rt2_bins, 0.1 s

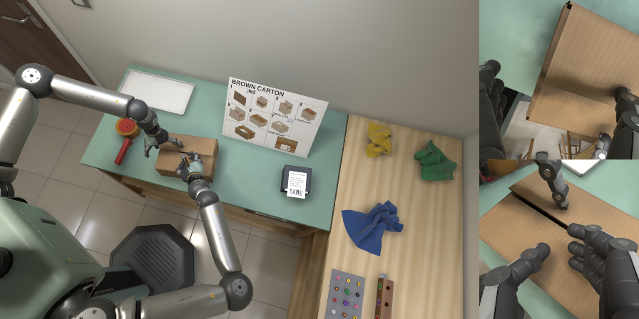R 555 28 135, 31 71 -64, 94 -33 9, 20, tips 0 -20 145, 23 18 146, 0 18 147, -23 18 147. L 533 152 126, -4 -5 -100, 76 -65 0, 126, tips 0 76 144, 23 -74 146, 0 -74 147, -23 -74 146. Base. Camera 400 -397 1224, 26 23 -94, 65 -76 0

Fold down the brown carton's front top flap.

0 128 128 128 128 128 128 215 128 128 128 128 128 128 128 128 128 128 128 128 128 128 128 128 128 128 0 128 128 128 128 128 128 128 128 128 128 128 128 128 128 128
